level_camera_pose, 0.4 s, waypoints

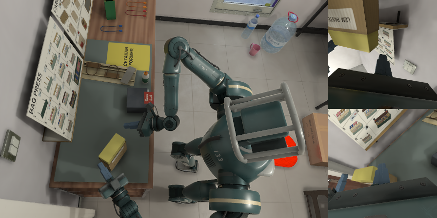R -40 1034 360, -89 45 5, 25 41 87, 0. L -135 1025 180, -59 -15 80, -77 -22 -61, 0. Base. Camera 1259, 11 91 40, 99 -12 0
R490758340411545505525541587000 L466756295441485580423478439000 B500500500

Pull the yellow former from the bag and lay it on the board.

R489759344416554493533561572015 L467752297442503581422471445015
